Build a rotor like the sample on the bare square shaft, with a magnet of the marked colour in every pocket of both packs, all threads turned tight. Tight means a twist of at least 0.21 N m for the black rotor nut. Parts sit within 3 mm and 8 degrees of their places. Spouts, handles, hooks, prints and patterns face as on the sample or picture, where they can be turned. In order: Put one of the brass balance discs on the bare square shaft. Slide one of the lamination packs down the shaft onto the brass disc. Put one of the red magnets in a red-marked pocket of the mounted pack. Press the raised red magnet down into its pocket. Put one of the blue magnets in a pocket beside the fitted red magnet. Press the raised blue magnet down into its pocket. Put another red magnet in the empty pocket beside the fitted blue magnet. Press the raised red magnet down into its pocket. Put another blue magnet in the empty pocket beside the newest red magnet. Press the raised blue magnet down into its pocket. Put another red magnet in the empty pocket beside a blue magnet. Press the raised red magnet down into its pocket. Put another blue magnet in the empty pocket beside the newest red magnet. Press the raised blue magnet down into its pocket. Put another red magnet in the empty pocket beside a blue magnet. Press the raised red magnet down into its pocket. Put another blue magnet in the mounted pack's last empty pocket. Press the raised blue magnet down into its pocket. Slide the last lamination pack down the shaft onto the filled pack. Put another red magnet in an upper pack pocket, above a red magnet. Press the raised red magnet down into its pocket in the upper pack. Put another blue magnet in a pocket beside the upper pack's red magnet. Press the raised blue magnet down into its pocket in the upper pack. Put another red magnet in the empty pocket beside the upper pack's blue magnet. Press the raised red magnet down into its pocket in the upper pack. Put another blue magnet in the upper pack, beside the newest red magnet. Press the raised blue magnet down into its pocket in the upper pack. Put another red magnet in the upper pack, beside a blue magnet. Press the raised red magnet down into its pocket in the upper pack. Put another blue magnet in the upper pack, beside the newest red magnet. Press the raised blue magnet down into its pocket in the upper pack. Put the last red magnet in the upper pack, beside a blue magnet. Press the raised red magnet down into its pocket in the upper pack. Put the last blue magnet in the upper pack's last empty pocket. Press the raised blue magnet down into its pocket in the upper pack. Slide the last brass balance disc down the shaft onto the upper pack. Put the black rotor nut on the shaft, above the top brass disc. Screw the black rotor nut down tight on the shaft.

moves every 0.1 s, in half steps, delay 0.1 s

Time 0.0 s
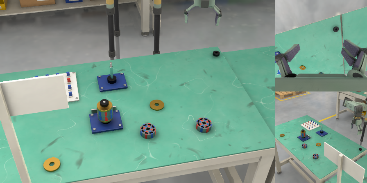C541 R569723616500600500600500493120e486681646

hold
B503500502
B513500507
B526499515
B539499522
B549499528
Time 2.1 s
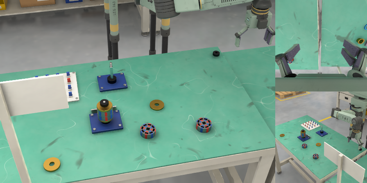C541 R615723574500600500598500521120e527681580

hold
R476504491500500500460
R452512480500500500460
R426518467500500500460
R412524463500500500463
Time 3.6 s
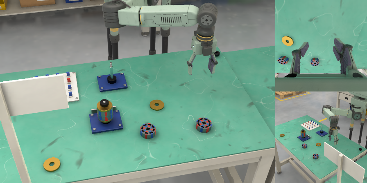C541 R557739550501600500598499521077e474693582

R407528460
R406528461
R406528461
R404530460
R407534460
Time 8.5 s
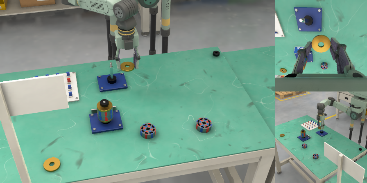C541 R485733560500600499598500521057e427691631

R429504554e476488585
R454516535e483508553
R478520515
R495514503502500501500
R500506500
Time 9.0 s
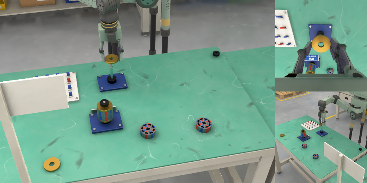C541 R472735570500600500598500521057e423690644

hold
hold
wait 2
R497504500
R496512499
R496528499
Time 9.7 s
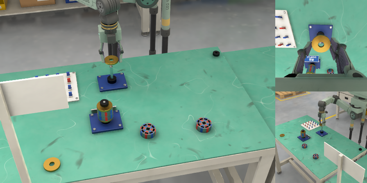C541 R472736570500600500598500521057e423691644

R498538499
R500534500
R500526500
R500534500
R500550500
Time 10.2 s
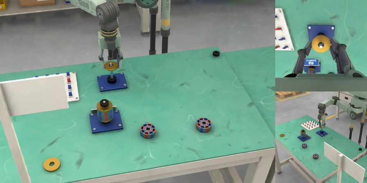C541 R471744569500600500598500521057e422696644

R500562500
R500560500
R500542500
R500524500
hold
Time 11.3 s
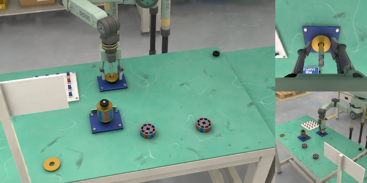C541 R471759569500600500598500521061e421702645

hold
hold
hold
R502488497500502500500
R506466489500504500500
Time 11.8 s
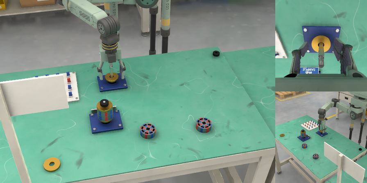C541 R471758569500600500598500521077e421702644

R516450470500508500500
R532448441500512500500
R542462418500514500500
R549478406500516500500
R551492403500516500500
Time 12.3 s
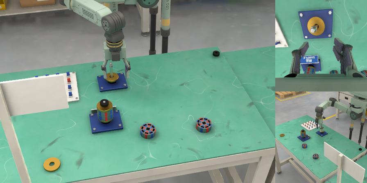C541 R479748554500600500599500510077e428695627

R553500401500516500500
R550506402499516502500
R550508402497516500500
R551508400497516500500
R549508403497516500500
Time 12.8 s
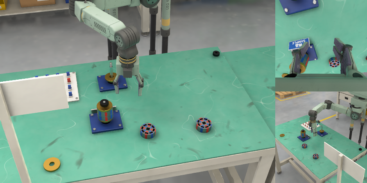C541 R492748528500600501600500496077e444695603

R551510400497518500500
R551512400497518500500
R549518403497516500500
R547526405497516500500
R538536423499514502500
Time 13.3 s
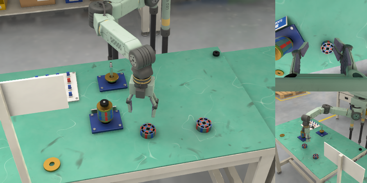C541 R505752503501600501598500481077e467698584

R525540449499510502500
R511534473
R502518491497502500500
hold
R497500500
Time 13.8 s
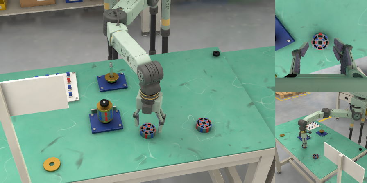C541 R509758496500600501597500476077e476701580

hold
hold
R497516500500502500500
R496530502500504500500
R496536502500504500500
R499530502500504500500
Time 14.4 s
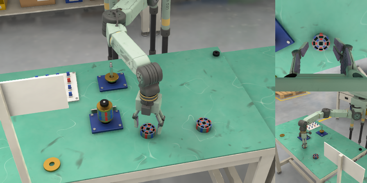C541 R509762496500600500597500475077e475704580

R500518500
hold
hold
hold
hold
R500500500500500500471
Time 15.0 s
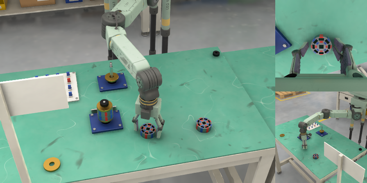C541 R508765496500600500596500473077e475705580

hold
hold
hold
hold
hold
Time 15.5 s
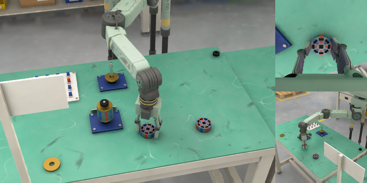C541 R508765496500600500596500473058e475705580

hold
hold
R500494500
R500486500
R494468513500498500500
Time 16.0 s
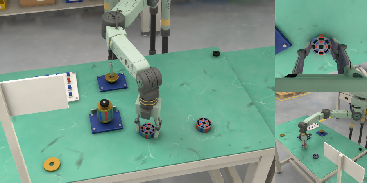C541 R508764496500600501596500473058e475704580

R484452533498496499500
R470442558500492500500
R458442579500486500500
R452448592501482498500
R447454599503480500500
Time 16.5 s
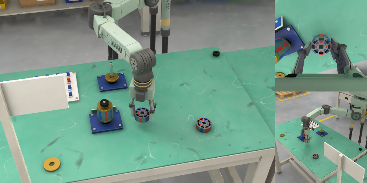C541 R501752512500600499598500482058e457697591

R447458599503480500500
R449458600503480500500
R449458600503480500500
R449458600503480500500
R449460600502480501500
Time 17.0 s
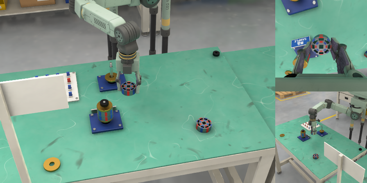C541 R489742535500600499600500498058e441692608

R448460601502480501500
R449462600503480500500
R448464601501480498500
R452476592501484498500
R459494577503488500500
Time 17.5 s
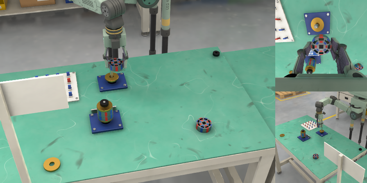C541 R475733563500600499599500517058e425690637

R473508550
R489514524
R498510506
R500506500
hold
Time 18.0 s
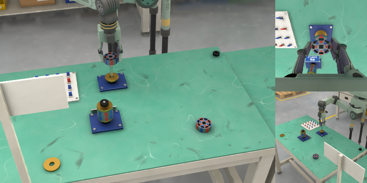C541 R471735570500600500598500519058e423693644

hold
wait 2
R500504500
R500514500
R500524500e496508505
R498528499e496508505
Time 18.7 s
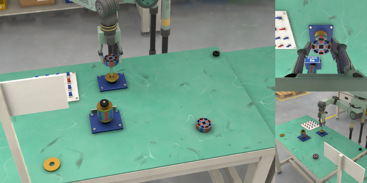C541 R471739570500600500598500519058e423694644

R500524500
R500522500
R500530500
R500542500
R500548500
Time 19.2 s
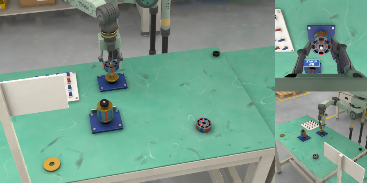C541 R471746569500600500598500519058e422697644

R500548500
R500536500
R500522500
R500508500
R500502500
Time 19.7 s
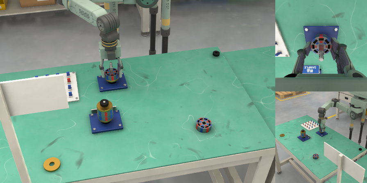C541 R471756569500600500598500519058e421702644

hold
hold
R500502500500500500510
R500502500500498500509
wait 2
R500486500
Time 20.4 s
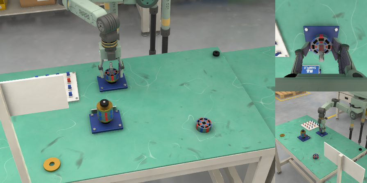C541 R471756569500600500598500520067e421702644

R500462500
R500440500
R500432500
R500434500
R500438500
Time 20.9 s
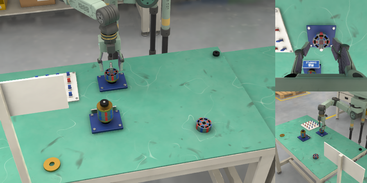C541 R471745569500600500598500520067e422697644

R502454501
R502478501
hold
R498500499
hold
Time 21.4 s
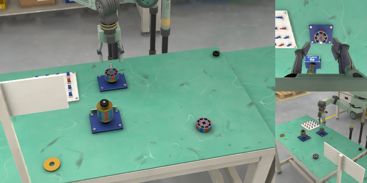C541 R471736570500600500598500520067e423692644

hold
hold
R494494501500510500460
R492486501500522500460
R484486500500532500460
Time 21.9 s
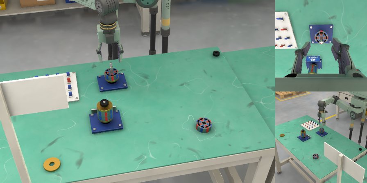C541 R471735569500600500599500516066e423692644

R482492501500536500460
R477496500500540500500
R477498500500542500500
R477500500500542500500
R477502500500540500500
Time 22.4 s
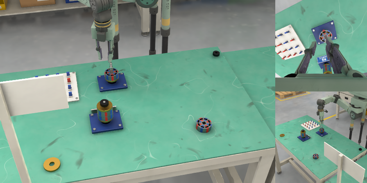C541 R465733570500600500597500477023e423689648

R477504500500540500500
R476504501499540502500e502486517
R476504501499540502500e503484515
R479504501500542500500e502488514
R479506501500540500500e500492513
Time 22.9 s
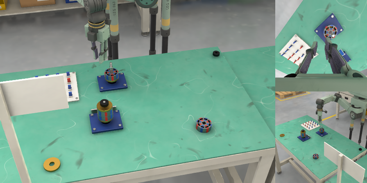C541 R459734570500600500585500447023e423686651

R477506500500540500500e500492513
R477506500500540500500
R479506501500542500500
R479506501500542500500
R477506500500542500500
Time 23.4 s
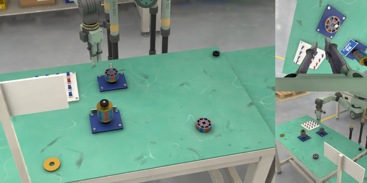C541 R454736570500600500560500420023e423684654

R477506500500540500500
R479506501500540500500
R479506501500540500500
R479508501499540502500
R477508500499540502500
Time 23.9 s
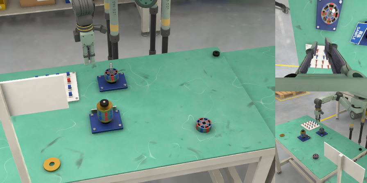C541 R447738570500600500523500403023e424682657

R480508499500540500500
R480508499500540500500
R479508501500540500500
R477506500500540500500
R477506500500540500500
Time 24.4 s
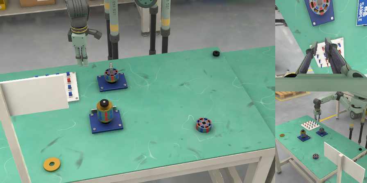C541 R442740570500600500490500400023e424681658

R479508501500540500500
R479508501500540500500e493518505
R479508501500542500500e492524504
R480510499500540500500
R480508499499540502500
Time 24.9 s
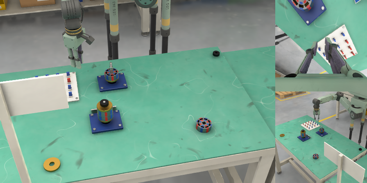C541 R437742570501600500455500411023e423683659

R479508501499540502500
R479510501500540500500
R478510498500540500500
R480510499500542500500
R480512499500542500500
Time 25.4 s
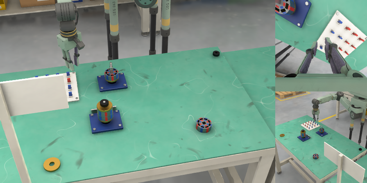C541 R431744570500600500423500436023e424682660

R479512501500542500500
R482512501500540500500
R482514501500540500500
R484514500499538502500
R487516500499534502500
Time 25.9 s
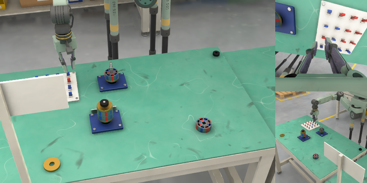C541 R426748570500600500405500468023e424682661

R490516500500526500500
R494512501
R498506499500504500500
hold
hold
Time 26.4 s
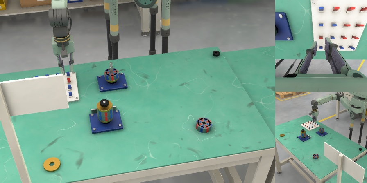C541 R424750570500600500402500480023e424682661

hold
R501516498
R501534498500502500500
R501540498
R500536500
R500528500
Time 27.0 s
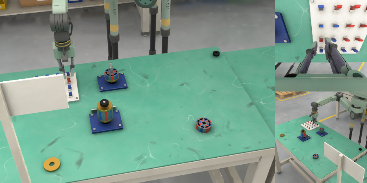C541 R425757570500600500402500481023e423686660

R500522500
hold
hold
R500500500
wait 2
R500500500500500500484
hold
